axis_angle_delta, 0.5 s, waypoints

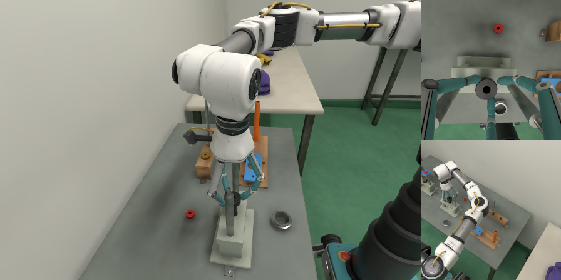R 528 126 149, 4 -8 -100, -51 -86 4, 37, tips 0 -27 200, 17 10 199, -23 14 200. Base. Camera 489 481 560, 17 -80 -57, -98 -16 -7

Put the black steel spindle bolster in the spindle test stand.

position: -0.1 0.3 -3.8; rotation: 0.97 0.10 -0.21 0.1; gripper: 2.2; thumb: 0.0 0.4 -0.1; index: 0.0 0.0 0.0; middle: 0.5 -0.6 -0.2
base: 0.0 0.0 0.0
